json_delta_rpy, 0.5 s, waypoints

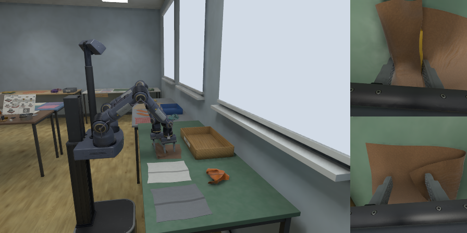R 524 -157 42, 9 9 -99, -100 0 -9, 60. L 453 -14 16, 6 -15 -99, 100 2 5, 48. Base. Camera 313 -1622 688, 17 95 -25, 99 -17 0

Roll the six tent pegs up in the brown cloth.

{"right": {"position": {"x": -22.1, "y": 16.7, "z": 12.5}, "rotation": {"roll": 2.9, "pitch": 1.1, "yaw": 0.2}, "grip": 0.70}, "left": {"position": {"x": 0.1, "y": -0.2, "z": -0.4}, "grip": 0.39}, "base": {"forward": 0.0, "left": -0.1, "turn_left": 0.0}}
